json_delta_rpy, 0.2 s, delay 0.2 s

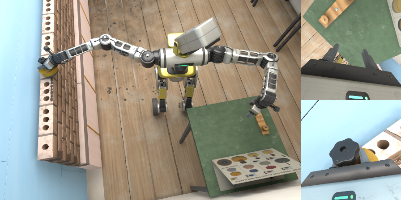R 0 -945 260, -2 -90 -43, -93 18 -32, 39. L 401 397 202, -1 0 -100, 74 -67 -1, 72. Base. Camera 783 -216 1401, -39 -1 -92, 6 100 -3

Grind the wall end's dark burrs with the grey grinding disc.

{"right": {"position": {"x": 2.6, "y": -22.2, "z": -0.4}, "grip": 0.26}, "base": {"forward": 0.0, "left": 0.3, "turn_left": 0.0}}
